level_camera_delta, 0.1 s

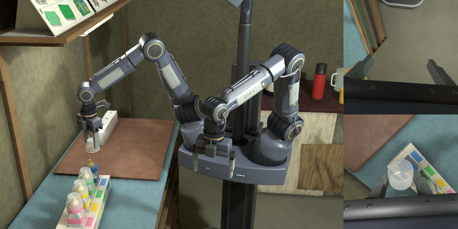R -341 765 1412, 0 100 1, 74 0 -67, 51. L 128 709 1102, 0 100 0, 93 0 -37, 110. Base. Camera 988, -1 41 91, 100 1 0

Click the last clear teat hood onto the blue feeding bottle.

R495509464500500500490 L500500500 B500500500
